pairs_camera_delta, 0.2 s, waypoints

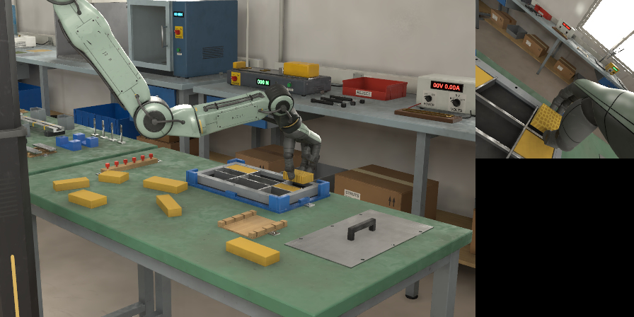R 180 38 2016, -1 97 26, 70 -17 69, 43, tips 20 24 149, 31 86 150, 9 87 150, -13 51 67. Base. Camera 624, 0 -97 -26

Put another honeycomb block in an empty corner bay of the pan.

position x=+0 y=+6 z=+2 rotation rx=-0.4 ry=+0.1 rz=-0.5 grip=-14 thumb thumb_x=+1 thumb_y=+16 thumb_z=-3 index index_x=-1 index_y=-8 index_z=-1 middle middle_x=+0 middle_y=-8 middle_z=-2 ring ring_x=+0 ring_y=-1 ring_z=+1 | base forward=+0 left=+0 turn_left=+0.0
